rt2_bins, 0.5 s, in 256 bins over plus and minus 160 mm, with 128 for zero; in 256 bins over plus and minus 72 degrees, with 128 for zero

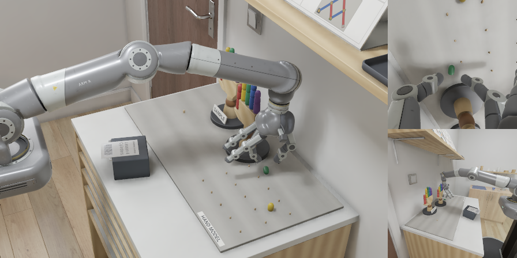R 789 -128 72, -8 3 -100, -95 30 8, 36, tips 0 -31 176, 30 124 157, 0 29 178, -30 125 157. Base. Camera 100 -1262 1127, 30 75 -59, 93 -37 0

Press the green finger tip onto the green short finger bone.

0 128 128 128 128 128 128 0 128 81 127 128 128 128 128 174 126 128 128 128 128 128 128
